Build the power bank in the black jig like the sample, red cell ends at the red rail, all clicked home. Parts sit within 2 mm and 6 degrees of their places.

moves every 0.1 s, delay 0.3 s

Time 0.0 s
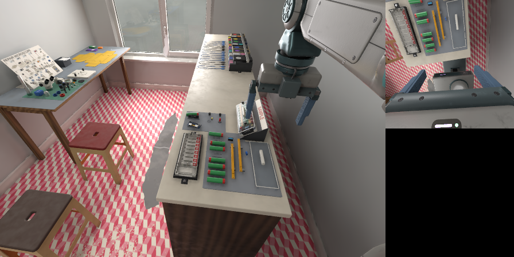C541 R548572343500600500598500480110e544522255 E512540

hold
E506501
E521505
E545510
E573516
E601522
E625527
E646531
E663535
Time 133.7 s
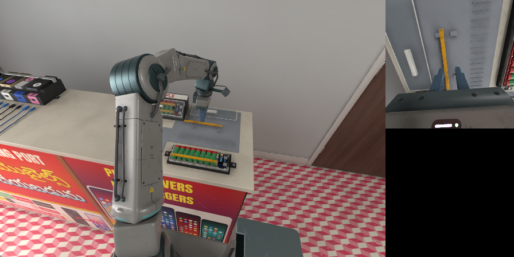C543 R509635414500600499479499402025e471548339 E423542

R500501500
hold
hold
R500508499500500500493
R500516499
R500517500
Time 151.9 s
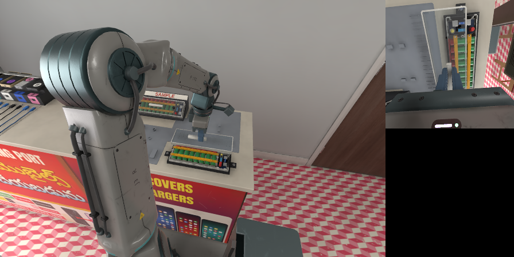C543 R506627374500600501480501402009e469526303 E423542

R500505497
R500503499
R500501500
hold
hold
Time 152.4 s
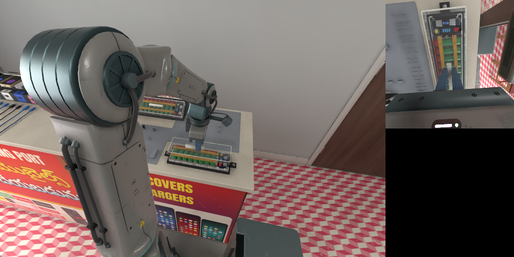C543 R504630364500600500480500402009e471524297 E423542

hold
R501506500
R501511500501501499500
R501514500
R500513500
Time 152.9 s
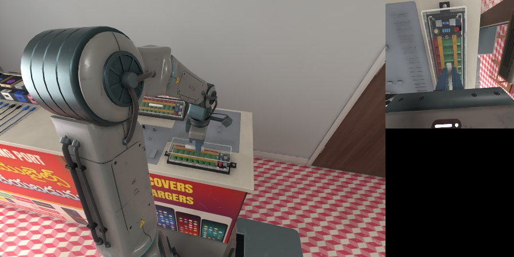C543 R504631364500600500480500402009e471525298 E423542

R500513500
R500513500499500499500
R499513500
R499515500
R499516500
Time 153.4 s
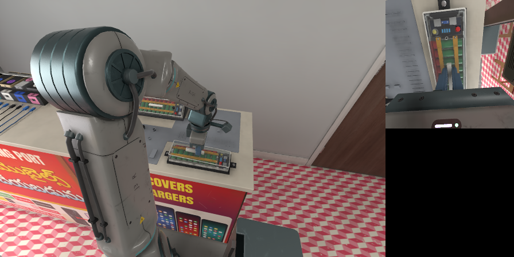C543 R504636365500600501479501402009e470526302 E423542

hold
hold
R499511500
R499507500
R499503500
R499499500
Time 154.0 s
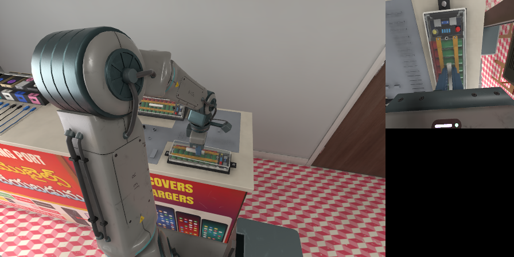C543 R504636365501600501479501402009e470526303 E423542

R499497500
R500494500
hold
R500497500
hold
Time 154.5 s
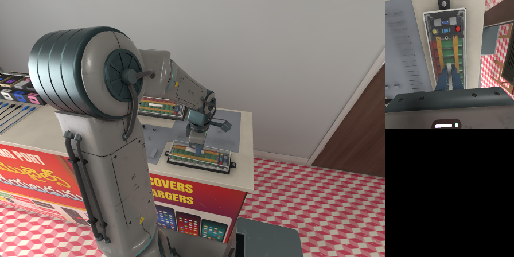C543 R504636364501600501479501402009e470526301 E423542

hold
hold
hold
hold
R500501500500500499500
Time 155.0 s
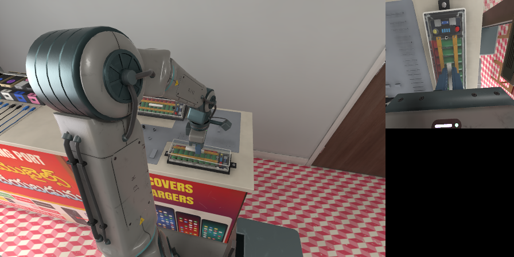C543 R504634364501600501479501402009e470525300 E423542

hold
R500501500500500499500
R500501500
R500501500500500499500
hold
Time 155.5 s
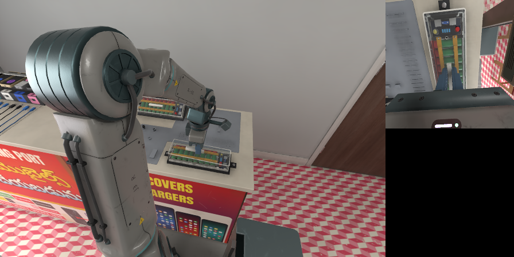C543 R504635364502600501479501402009e470525300 E423542

R499501500499500499500
hold
R500501500500500499500
hold
R500501499500500499500
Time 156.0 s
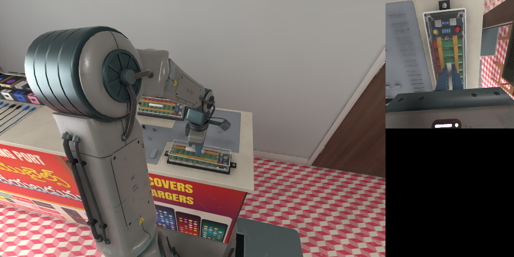C543 R504635364503600501479501402009e469525300 E423542

hold
hold
R500500500500500499500
R500501500
R500501500500500499500
